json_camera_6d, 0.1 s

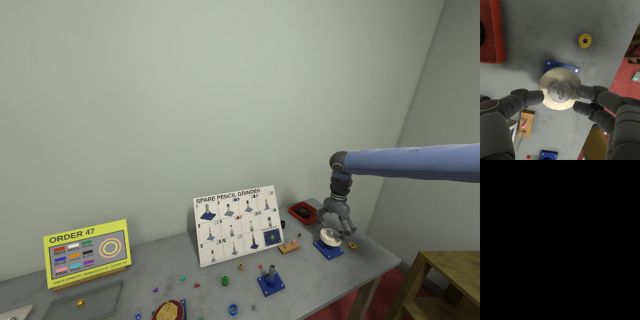R 435 337 774, 3 95 32, 53 26 -81, 49, tips 0 -38 159, 15 33 160, -15 33 160. Base. Camera 701, 0 -94 -35
{"arm": {"position": [0.435, 0.337, 0.774], "rotation": [0.846, -0.190, 0.499, 0.533, 0.256, -0.806], "gripper": 0.049, "thumb": [0.000, -0.038, 0.159], "index": [0.015, 0.033, 0.160], "middle": [-0.015, 0.033, 0.160]}, "base": [0.000, 0.000, 0.000]}

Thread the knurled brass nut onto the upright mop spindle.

{"arm": {"position": [0.453, 0.317, 0.766], "rotation": [0.868, -0.176, 0.464, 0.496, 0.264, -0.827], "gripper": 0.046, "thumb": [0.000, -0.036, 0.159], "index": [0.015, 0.034, 0.160], "middle": [-0.015, 0.034, 0.160]}, "base": [0.000, 0.000, 0.000]}
